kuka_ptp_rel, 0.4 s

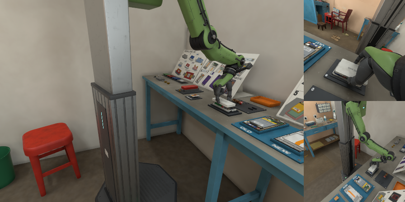R joints 24 5 50 -113 -165, 380 -257 49, -6 -24 -97, -97 25 0, 32, tips 15 14 124, 15 79 125, 7 45 62, -10 43 56. Torso joints 917. Base. Camera -344 -649 319, 54 77 -35, 82 -57 0

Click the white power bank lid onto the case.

PTP_REL {A1 0.41, A2 0.27, A3 -1.22, A4 0.82, A5 0.09}
GRIP(17.4)
